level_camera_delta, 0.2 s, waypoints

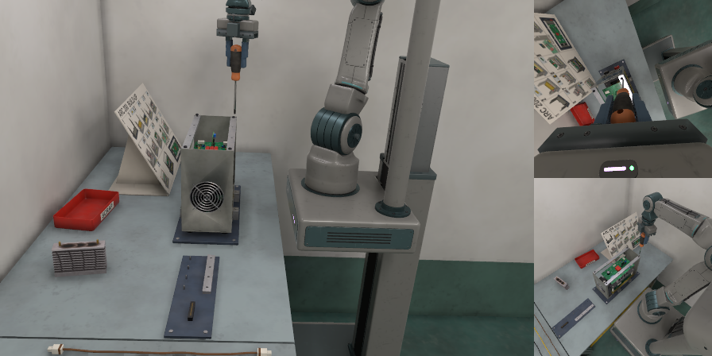R -76 226 1433, 0 100 0, 95 0 -30, 33. Base. Camera 639, 2 38 93, 100 -6 0

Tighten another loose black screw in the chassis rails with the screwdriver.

R499500499500451500490 B500500500
